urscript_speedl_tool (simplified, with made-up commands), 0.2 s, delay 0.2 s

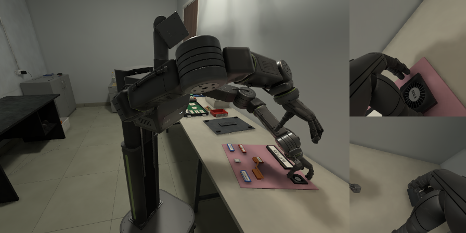R 391 254 447, 0 100 0, 84 0 -54, 81, tips 13 -10 103, 18 89 104, 3 90 105, -11 90 102, -24 88 86. L 574 541 551, 0 100 0, -100 0 2, 71, tips 12 3 104, 20 -81 105, 5 -81 105, -8 -34 55, -18 -33 50. Base. Camera 572, 0 41 91, 100 -1 0

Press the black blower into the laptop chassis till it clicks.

right: speedl(in_tool([0.000, 0.000, 0.000, 0.00, 0.00, 0.00]), a=5)
right: rq_move(0)
right: set_thumb([0.000, 0.000, 0.000])
right: set_index([0.000, 0.000, 0.000])
right: set_middle([0.000, 0.000, 0.000])
right: set_ring([0.000, 0.000, 0.000])
right: set_little([0.000, 0.000, 0.000])
left: speedl(in_tool([0.000, 0.000, 0.000, 0.00, 0.00, 0.00]), a=5)
left: rq_move(35)
left: set_thumb([0.000, -0.012, 0.001])
left: set_index([-0.001, 0.007, 0.000])
left: set_middle([0.000, 0.010, 0.000])
left: set_ring([0.000, 0.000, 0.000])
left: set_little([0.000, 0.000, 0.000])
set_base([0.000, 0.000, 0.00])
